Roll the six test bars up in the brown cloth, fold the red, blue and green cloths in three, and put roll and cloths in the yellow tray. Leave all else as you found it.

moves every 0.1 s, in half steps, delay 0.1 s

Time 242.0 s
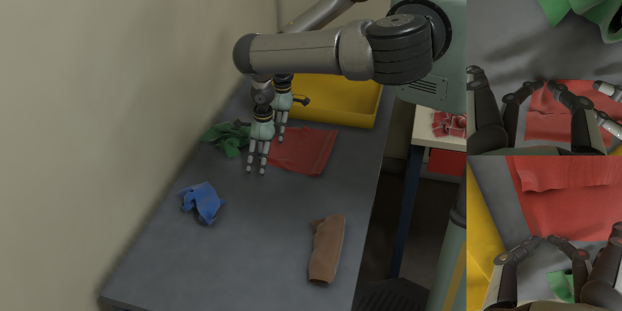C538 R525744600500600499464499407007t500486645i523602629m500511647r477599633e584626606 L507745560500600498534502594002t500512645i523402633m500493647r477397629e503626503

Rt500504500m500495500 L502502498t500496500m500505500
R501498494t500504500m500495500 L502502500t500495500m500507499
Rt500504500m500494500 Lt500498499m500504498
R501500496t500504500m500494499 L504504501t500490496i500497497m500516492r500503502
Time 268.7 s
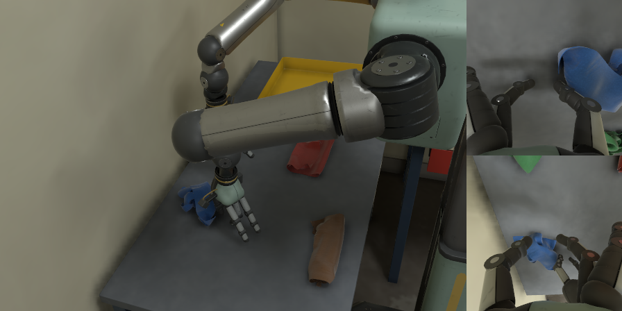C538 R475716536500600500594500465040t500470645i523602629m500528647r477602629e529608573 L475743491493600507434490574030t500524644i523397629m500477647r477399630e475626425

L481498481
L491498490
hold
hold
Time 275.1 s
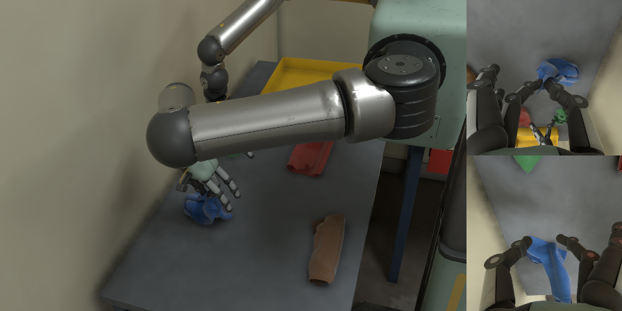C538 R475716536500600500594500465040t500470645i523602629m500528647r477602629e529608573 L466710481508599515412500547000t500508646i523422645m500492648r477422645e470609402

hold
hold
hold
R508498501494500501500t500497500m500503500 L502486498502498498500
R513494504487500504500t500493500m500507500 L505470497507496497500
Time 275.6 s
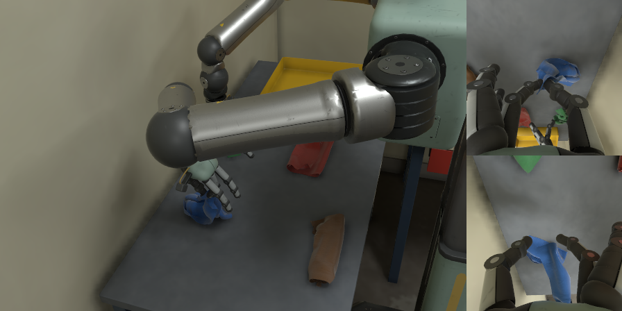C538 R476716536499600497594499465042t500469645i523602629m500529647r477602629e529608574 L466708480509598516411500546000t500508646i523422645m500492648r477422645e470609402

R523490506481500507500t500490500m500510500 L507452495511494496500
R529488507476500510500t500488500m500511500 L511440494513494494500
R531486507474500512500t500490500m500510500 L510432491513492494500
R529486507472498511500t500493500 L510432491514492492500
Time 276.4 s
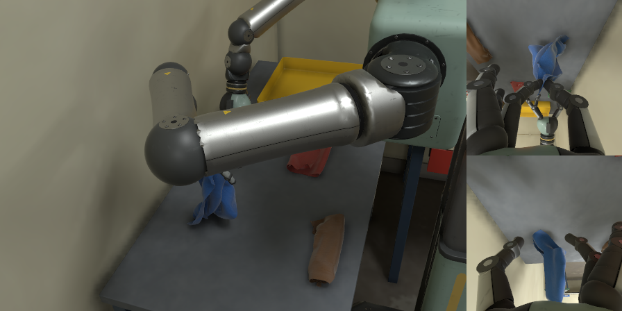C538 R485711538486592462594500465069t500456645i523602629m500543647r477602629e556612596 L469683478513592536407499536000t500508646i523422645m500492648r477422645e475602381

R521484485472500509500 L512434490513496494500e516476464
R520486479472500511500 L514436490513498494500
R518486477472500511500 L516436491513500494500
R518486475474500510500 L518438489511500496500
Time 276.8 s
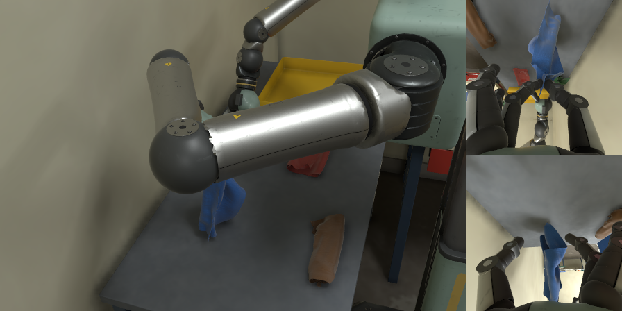C538 R489708533480581445594500465069t500456645i523602629m500543647r477602629e567615600 L471669477517588545406500534000t500508646i523422645m500492648r477422645e478597372

R517484474474500510500 L516436489511500496500
R518486475472500511500e529510509 L516436491513500496500
R518486477472500511500e527514507 L518438491513500494500
R518484475472500509500 L518436489513502494500
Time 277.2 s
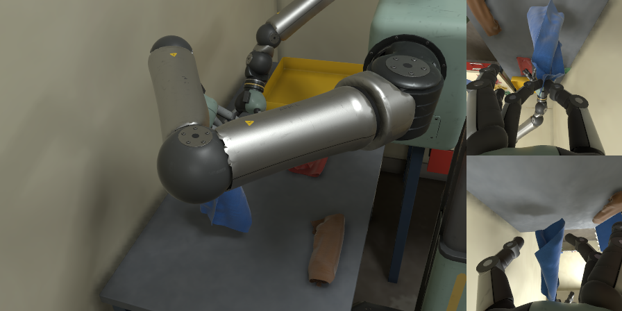C538 R493704527473564428594500465069t500456645i523602629m500543647r477602629e574618602 L475654475520582553406500534000t500508646i523422645m500492648r477422645e482595365

R518486475474500510500 L516434489513502496500
R518488477474500510500 L516438489511500496500
R516488480478500508500 L515452492509500495500
R511492486485500508500 L511464496507500497500
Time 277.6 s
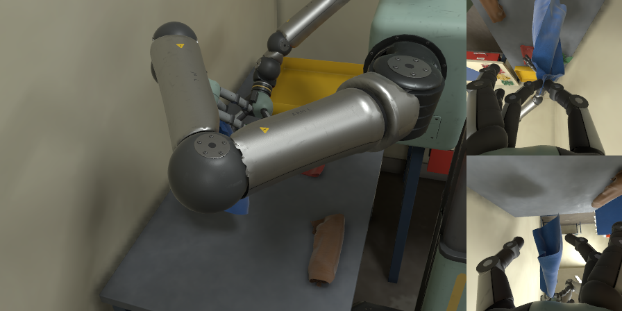C538 R496702523470551419594500465069t500456645i523602629m500543647r477602629e580622603 L478643473522578559406500534000t500508646i523422645m500492648r477422645e486593359

R505496493491500505500 L505480497504500499500
L502492498
hold
hold
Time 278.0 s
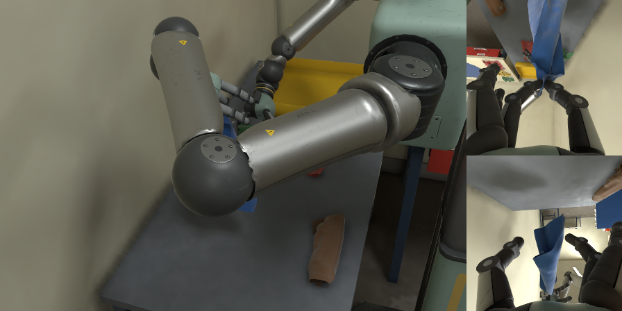C538 R496701522469547417594500465069t500456645i523602629m500543647r477602629e581623603 L478640473522577560406500534000t500508646i523422645m500492648r477422645e487593358

hold
hold
hold
L504500499
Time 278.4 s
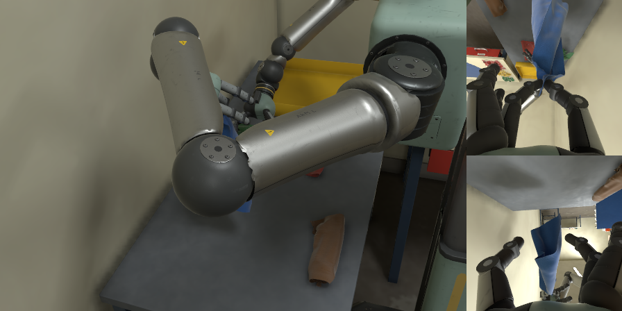C538 R496701522469547417594500465069t500456645i523602629m500543647r477602629e581623603 L478640473522577560406500534000t500508646i523422645m500492648r477422645e487593358

hold
hold
hold
hold
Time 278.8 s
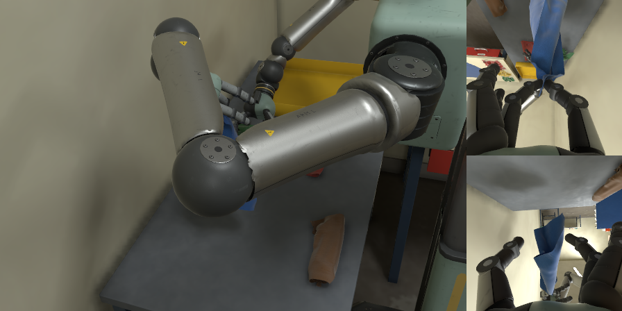C538 R496701522469547417594500465069t500456645i523602629m500543647r477602629e581623603 L478640473522577560406500534000t500508646i523422645m500492648r477422645e487593358

hold
hold
hold
hold
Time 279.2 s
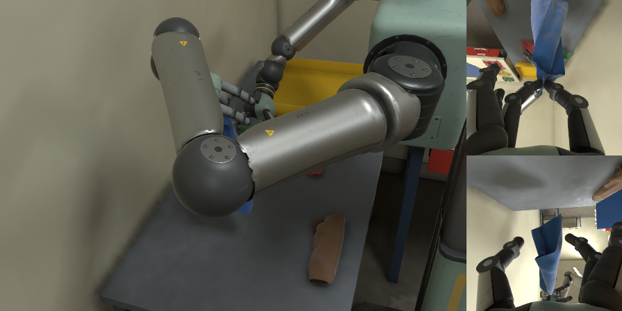C538 R496701522469547417594500465069t500456645i523602629m500543647r477602629e581623603 L478640473522577560406500534000t500508646i523422645m500492648r477422645e487593358

hold
hold
hold
hold
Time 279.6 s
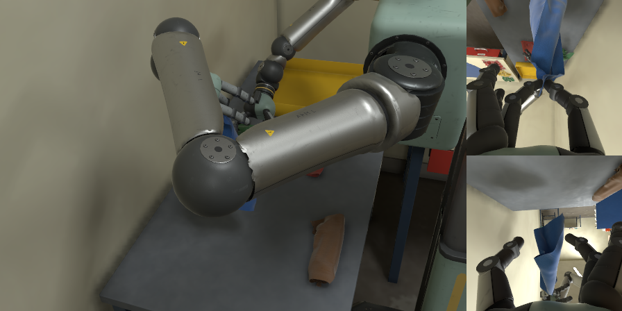C538 R496701522469547417594500465069t500456645i523602629m500543647r477602629e581623603 L478640473522577560406500534000t500508646i523422645m500492648r477422645e487593358

hold
hold
hold
hold
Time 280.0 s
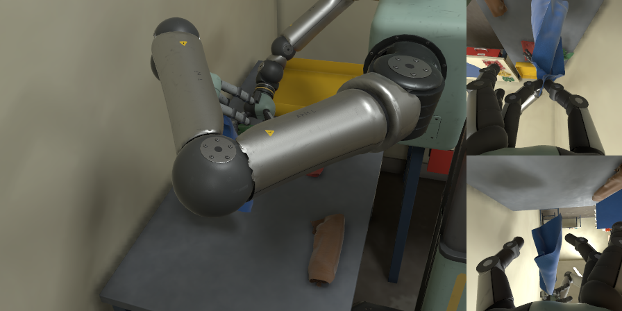C538 R496701522469547417594500465069t500456645i523602629m500543647r477602629e581623603 L478640473522577560406500534000t500508646i523422645m500492648r477422645e487593358

hold
hold
hold
hold
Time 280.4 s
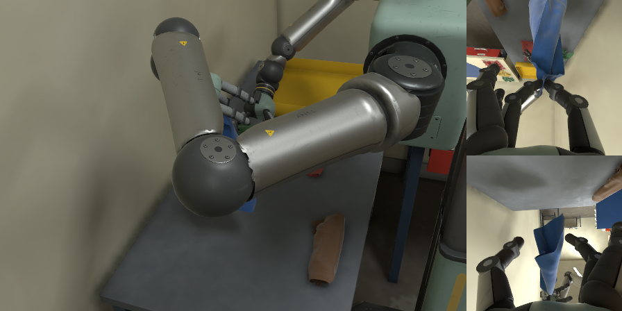C538 R496701522469547417594500465069t500456645i523602629m500543647r477602629e581623603 L478640473522577560406500534000t500508646i523422645m500492648r477422645e487593358

hold
hold
hold
hold
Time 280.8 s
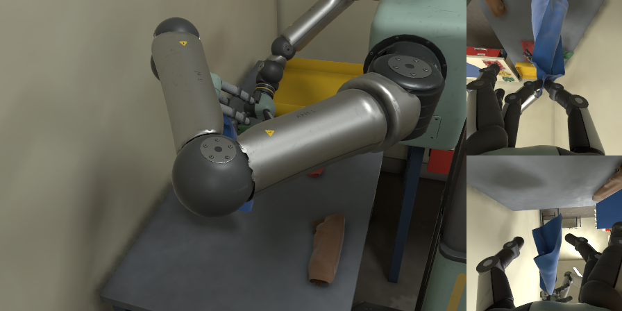C538 R496701522469547417594500465069t500456645i523602629m500543647r477602629e581623603 L478640473522577560406500534000t500508646i523422645m500492648r477422645e487593358

hold
hold
hold
hold
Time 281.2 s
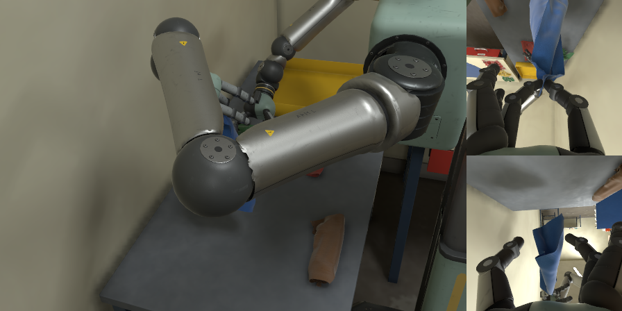C538 R496701522469547417594500465069t500456645i523602629m500543647r477602629e581623603 L478640473522577560406500534000t500508646i523422645m500492648r477422645e487593358

hold
hold
hold
hold
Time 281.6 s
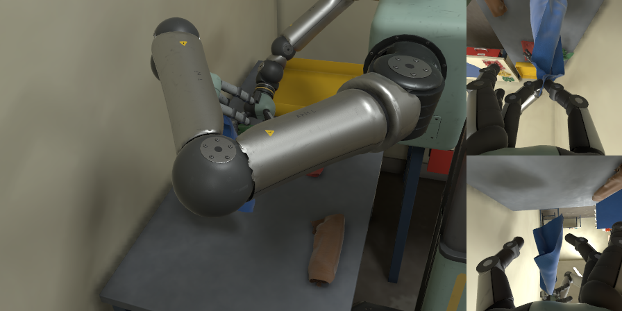C538 R496701522469547417594500465069t500456645i523602629m500543647r477602629e581623603 L478640473522577560406500534000t500508646i523422645m500492648r477422645e487593358

hold
hold
hold
hold
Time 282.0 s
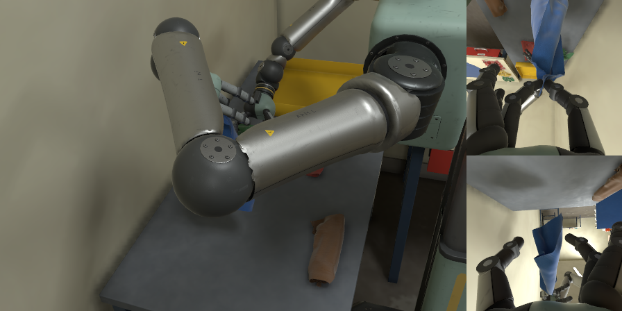C538 R496701522469547417594500465069t500456645i523602629m500543647r477602629e581623603 L478640473522577560406500534000t500508646i523422645m500492648r477422645e487593358

hold
hold
hold
hold
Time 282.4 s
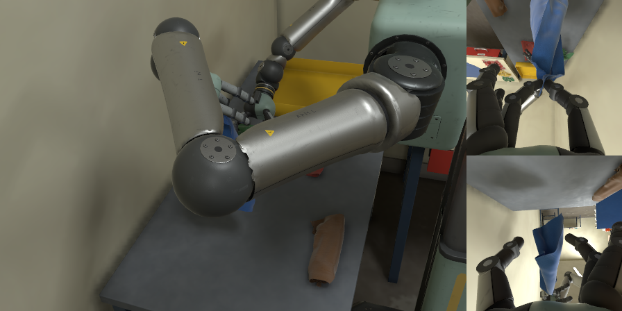C538 R496701522469547417594500465069t500456645i523602629m500543647r477602629e581623603 L478640473522577560406500534000t500508646i523422645m500492648r477422645e487593358

hold
hold
hold
hold
L502498498501506504500
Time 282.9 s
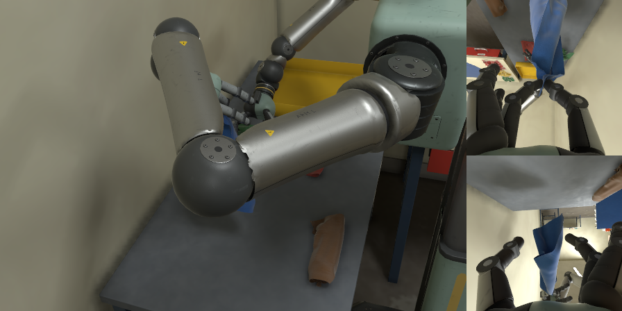C538 R496701522469547417594500465069t500456645i523602629m500543647r477602629e581623603 L478640473522577560406500534000t500508646i523422645m500492648r477422645e487593358

L502500498502514511500
L502500500503522517500
L502500500505526519500e496488510
L502502498505528521500
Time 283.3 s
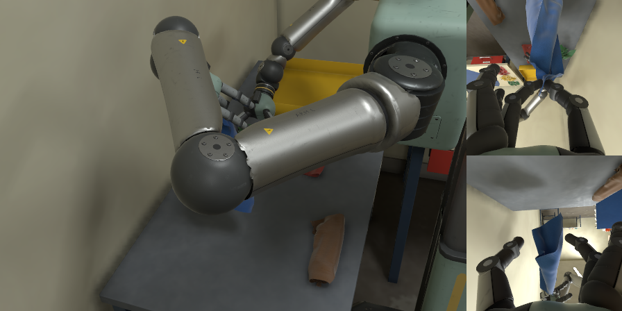C538 R496701522469547417594500465069t500456645i523602629m500543647r477602629e581623603 L478641473523578559414488550000t500508646i523422645m500492648r477422645e487592359

L502502498506530523500
L502502498506530523500
L502500498504528523500
L502500498504530523500
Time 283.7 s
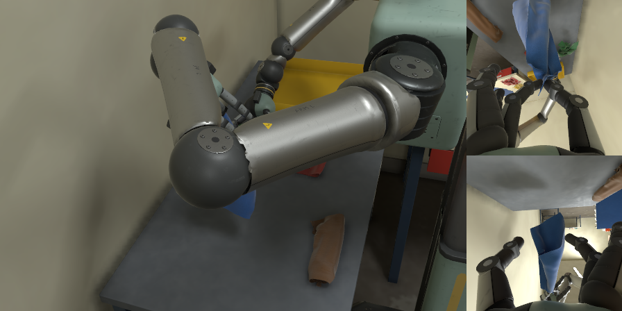C538 R496701522469547417594500465069t500456645i523602629m500543647r477602629e581623603 L478641473522579557428473564000t500508646i523422645m500492648r477422645e486591360

L502502500505530521500
L502502500505528521500
L502502498504528523500
L502502498506530523500
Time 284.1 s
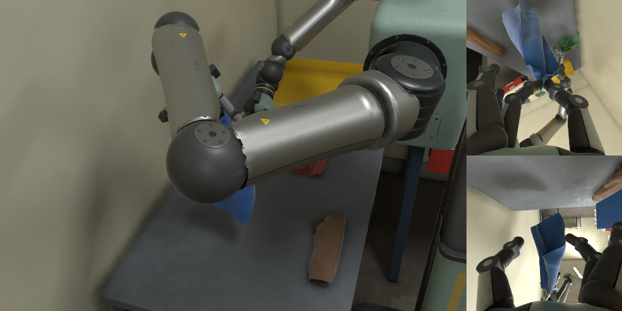C538 R496702522469547417594500465069t500456645i523602629m500543647r477602629e581623603 L478642473521581555453459578000t500508646i523422645m500492648r477422645e485590361

L504502499507530521500
L502500498505530521500
L502500498504530523500
L502502500505528521500
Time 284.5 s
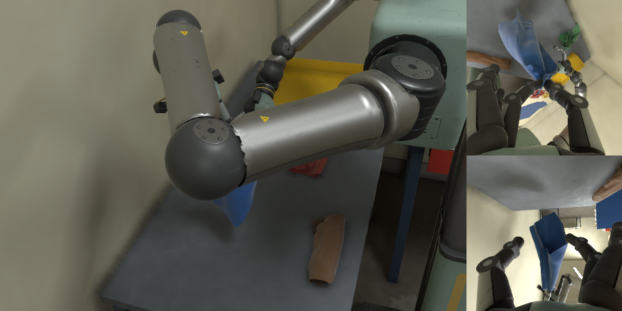C538 R496701522469547417594500465069t500456645i523602629m500543647r477602629e581623603 L478643473520582554475451584000t500508646i523422645m500492648r477422645e485589362

L502502500503530521500
L502500500503532521500e494486509
L502500498503532519500
L502500498503530519500
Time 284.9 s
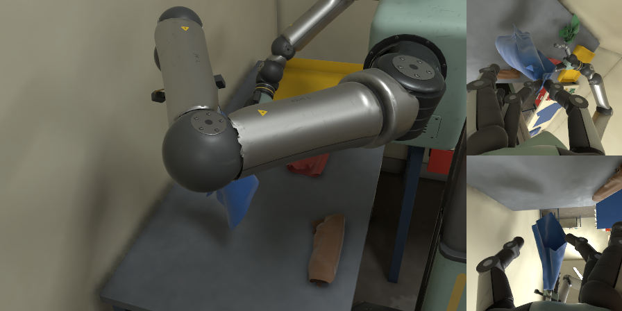C538 R496701522469547417594500465069t500456645i523602629m500543647r477602629e581623603 L478643473520584551503447585000t500508646i523422645m500492648r477422645e484587363

R502498498 L502502498503530519500
L502502500503532521500
L502502500503532521500
L502500500503532521500
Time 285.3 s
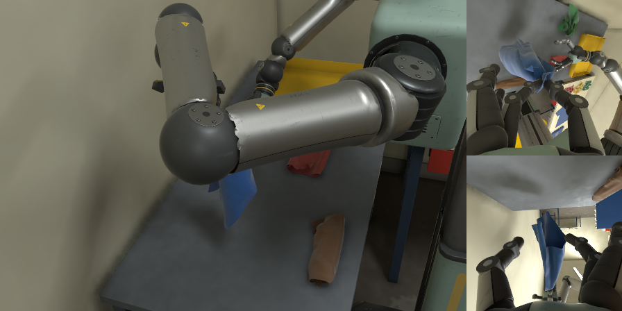C538 R496701522469547417594500465069t500456645i523602629m500543647r477602629e581623603 L478644473519586548534448579000t500508645i523422645m500492648r477422645e483586365

L502500498503530519500
L502500498503530519500
L502502498503532519500
L502502498503532519500
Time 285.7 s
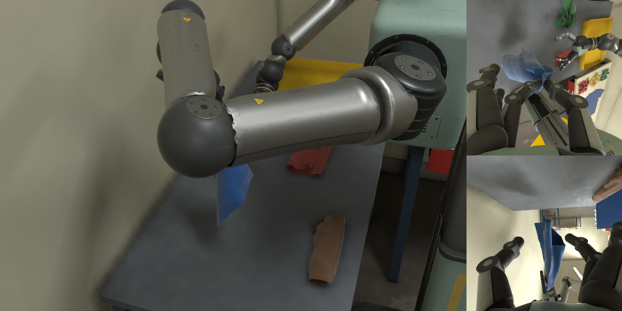C538 R496701522469547417594500465069t500456645i523602629m500543647r477602629e581623603 L478645473518587546555452568000t500508645i523422645m500492648r477422645e483584367

L502502500503530519500
L504500501503526517500e499490506
L504500499502518512500
L502498498501508506500
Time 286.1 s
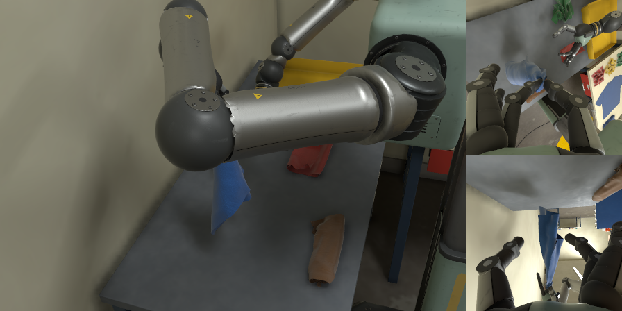C538 R496701522469547417594500465069t500456645i523602629m500543647r477602629e581623603 L478645473516588544572459555000t500507645i523422645m500493648r477422645e483583368

hold
L502498498500500500500
hold
hold
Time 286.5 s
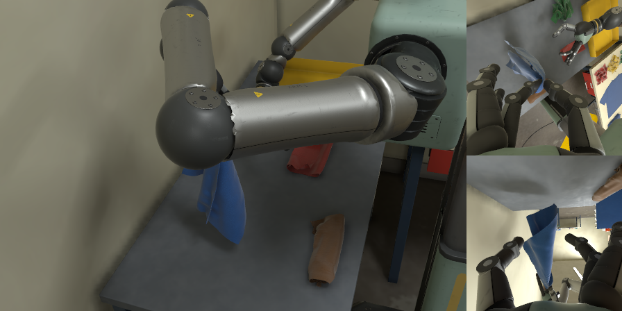C538 R496701522469547417594500465069t500456645i523602629m500543647r477602629e581623603 L478645473516588544573459555000t500507645i523422645m500492648r477422645e483583368

hold
hold
hold
hold
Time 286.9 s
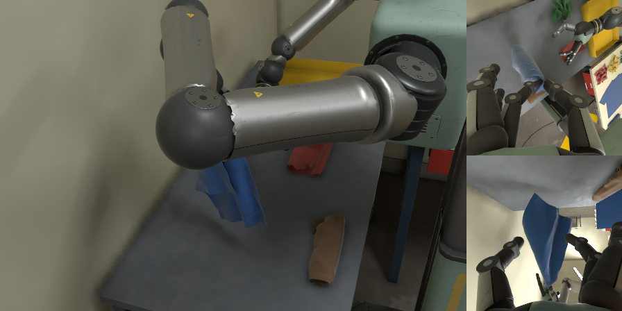C538 R496701522469547417594500465069t500456645i523602629m500543647r477602629e581623603 L478645473516588544573459555000t500507645i523422645m500492648r477422645e483583368

hold
hold
hold
hold
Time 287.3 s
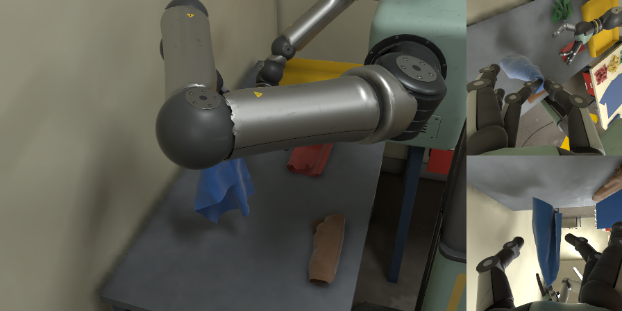C538 R496701522469547417594500465069t500456645i523602629m500543647r477602629e581623603 L478645473516588544573459555000t500507645i523422645m500492648r477422645e483583368

hold
hold
hold
hold
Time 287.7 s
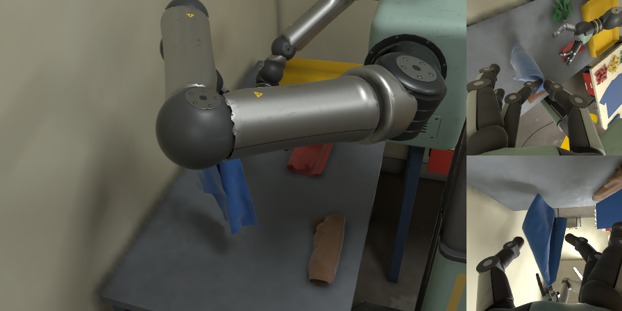C538 R496701522469547417594500465069t500456645i523602629m500543647r477602629e581623603 L478645473516588544573459555000t500507645i523422645m500492648r477422645e483583368

hold
hold
hold
hold
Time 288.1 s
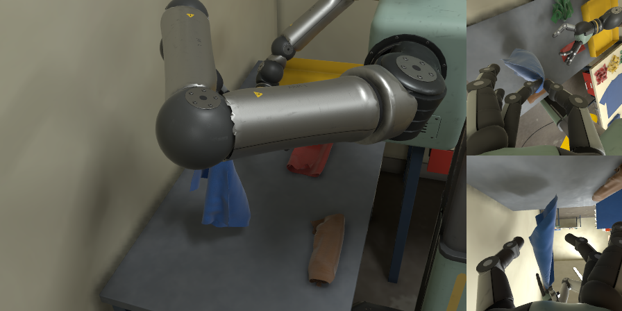C538 R496701522469547417594500465069t500456645i523602629m500543647r477602629e581623603 L478645473516588544573459555000t500507645i523422645m500492648r477422645e483583368

hold
hold
hold
hold
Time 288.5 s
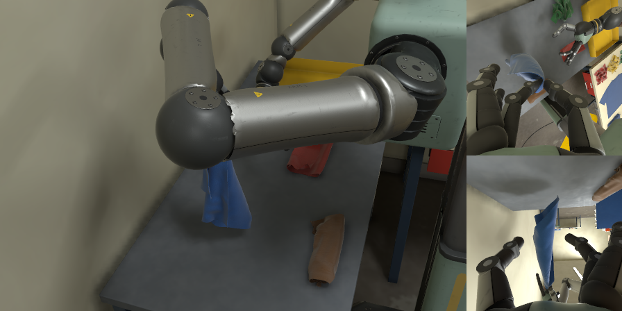C538 R496701522469547417594500465069t500456645i523602629m500543647r477602629e581623603 L478645473516588544573459555000t500507645i523422645m500492648r477422645e483583368

hold
hold
hold
hold
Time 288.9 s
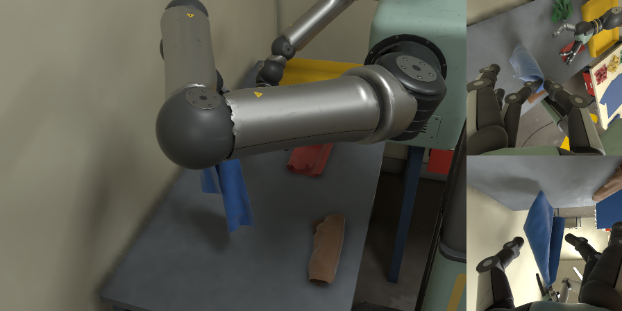C538 R496701522469547417594500465069t500456645i523602629m500543647r477602629e581623603 L478645473516588544573459555000t500507645i523422645m500492648r477422645e483583368

hold
hold
hold
hold
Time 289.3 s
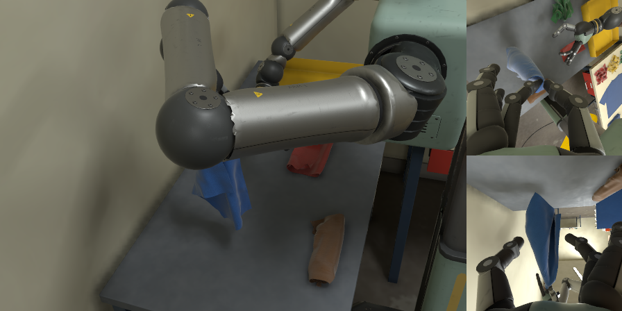C538 R496701522469547417594500465069t500456645i523602629m500543647r477602629e581623603 L478645473516588544573459555000t500507645i523422645m500492648r477422645e483583368

hold
hold
hold
hold
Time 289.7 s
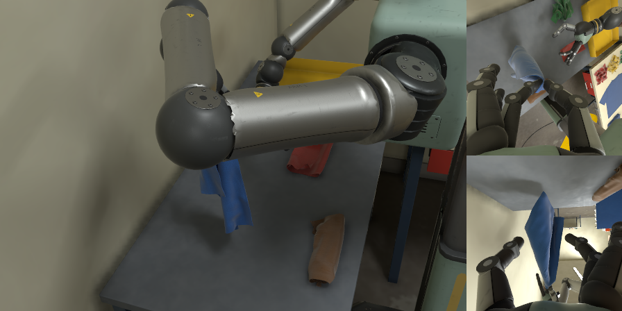C538 R496701522469547417594500465069t500456645i523602629m500543647r477602629e581623603 L478645473516588544573459555000t500507645i523422645m500492648r477422645e483583368

hold
hold
hold
hold
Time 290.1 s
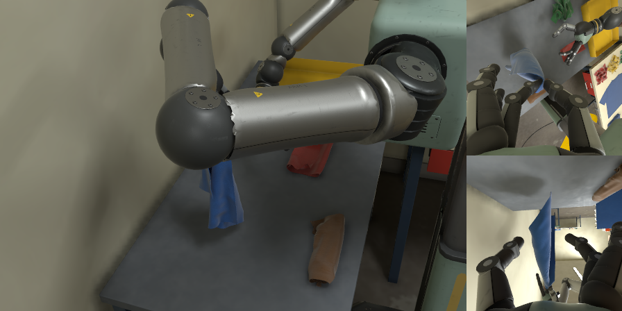C538 R496701522469547417594500465069t500456645i523602629m500543647r477602629e581623603 L478645473516588544573459555000t500507645i523422645m500492648r477422645e483583368

hold
hold
hold
hold
